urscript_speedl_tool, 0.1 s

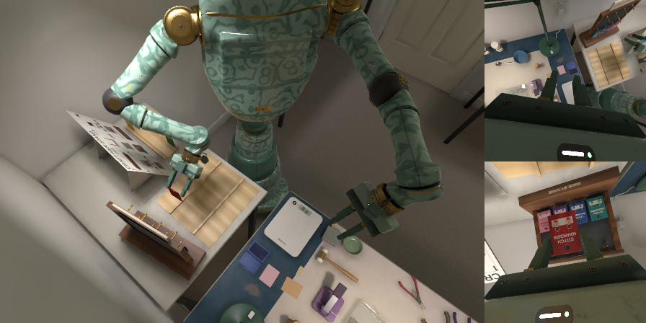R -248 954 435, -43 59 -68, 85 1 -53, 55. L 232 673 204, -55 81 -20, -35 0 94, 30. Base. Camera 1156, 0 87 50, 100 0 0

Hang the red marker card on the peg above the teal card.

speedl(in_tool([-0.079, 0.199, 0.080, -0.06, -0.01, -0.08]), a=5) # right
rq_move(133) # right
speedl(in_tool([0.000, 0.000, 0.000, 0.00, 0.00, 0.00]), a=5) # left
rq_move(186) # left
set_base([0.000, 0.000, 0.00])
